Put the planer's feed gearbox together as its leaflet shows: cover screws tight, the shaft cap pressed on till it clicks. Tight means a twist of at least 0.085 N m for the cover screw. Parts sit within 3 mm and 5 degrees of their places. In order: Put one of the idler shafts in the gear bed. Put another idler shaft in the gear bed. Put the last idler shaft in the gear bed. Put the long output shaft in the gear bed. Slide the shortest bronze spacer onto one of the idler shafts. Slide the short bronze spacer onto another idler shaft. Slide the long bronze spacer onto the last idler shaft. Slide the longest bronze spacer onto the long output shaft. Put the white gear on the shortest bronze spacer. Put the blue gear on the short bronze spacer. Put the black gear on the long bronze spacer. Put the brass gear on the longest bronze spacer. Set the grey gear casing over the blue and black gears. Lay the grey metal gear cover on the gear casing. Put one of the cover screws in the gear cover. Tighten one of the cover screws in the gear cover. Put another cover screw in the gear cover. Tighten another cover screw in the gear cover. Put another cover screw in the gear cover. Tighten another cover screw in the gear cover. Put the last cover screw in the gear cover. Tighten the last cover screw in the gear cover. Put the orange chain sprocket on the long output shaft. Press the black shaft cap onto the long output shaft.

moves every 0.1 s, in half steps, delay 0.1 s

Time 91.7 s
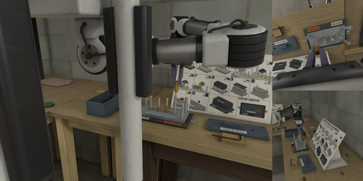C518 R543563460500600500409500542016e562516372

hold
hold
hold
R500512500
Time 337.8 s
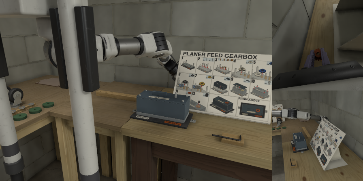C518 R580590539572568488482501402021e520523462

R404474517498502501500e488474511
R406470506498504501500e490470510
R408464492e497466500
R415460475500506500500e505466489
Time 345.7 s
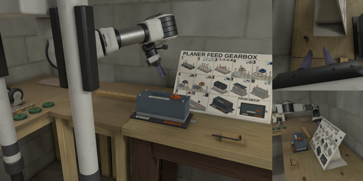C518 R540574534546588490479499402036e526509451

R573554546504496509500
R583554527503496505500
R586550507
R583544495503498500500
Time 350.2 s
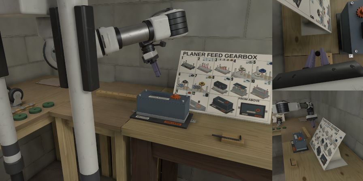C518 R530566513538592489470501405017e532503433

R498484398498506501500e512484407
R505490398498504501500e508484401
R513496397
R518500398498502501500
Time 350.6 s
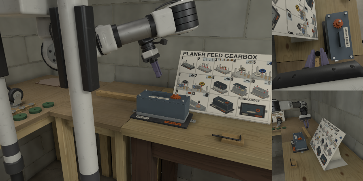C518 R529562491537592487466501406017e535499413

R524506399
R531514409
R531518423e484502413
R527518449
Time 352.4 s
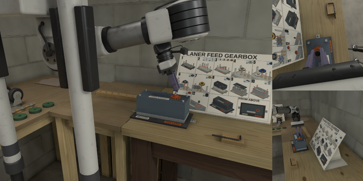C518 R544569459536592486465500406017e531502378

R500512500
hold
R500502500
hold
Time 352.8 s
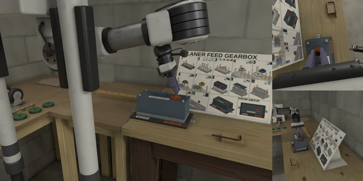C518 R544571459536592486465500406017e531503378

hold
R500504500
R501508502
R501510502
R502510499
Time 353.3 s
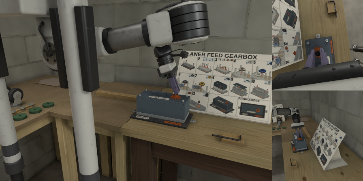C518 R545572460536592486465500406017e531504378

R500510497
R502512499
R502512499
hold
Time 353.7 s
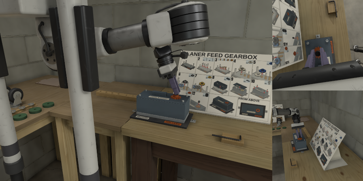C518 R545573459537592487465500406017e531504378

R500506500
R498500501
hold
hold
R499500498500500500514
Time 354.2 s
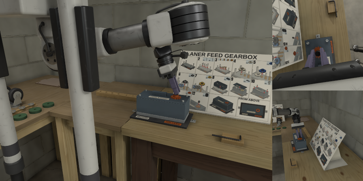C518 R545573459537592486465500406017e531504378

R500500500500500500508
hold
R500500500501500502500
hold
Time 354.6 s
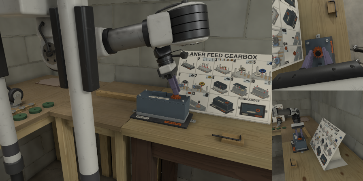C518 R545573460537592486465500406031e531504379

hold
hold
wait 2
R497486500e497486502
R496470501
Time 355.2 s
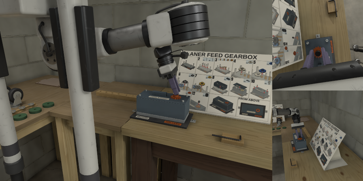C518 R545572459536592487465500406025e531504378

R488446504
R482424506
R476414507e488454504
R473420507e487454507
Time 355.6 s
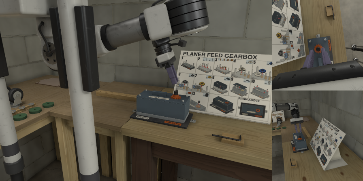C518 R541559460536592487465501406025e530498378

R479442505
R488464504
R497484502
R498494501
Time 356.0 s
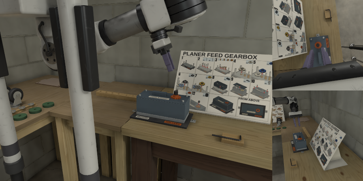C518 R537548461536592487465500406025e528491379

hold
hold
hold
hold
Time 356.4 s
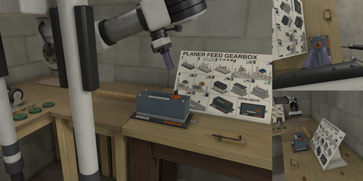C518 R537547461536592487465500406025e528491379

hold
hold
hold
hold
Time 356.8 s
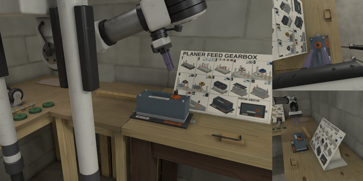C518 R537547461536592487465500406025e528491379

hold
hold
hold
hold
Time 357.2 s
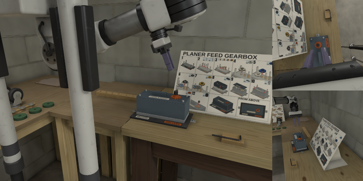C518 R537547461536592487465500406025e528491379

done
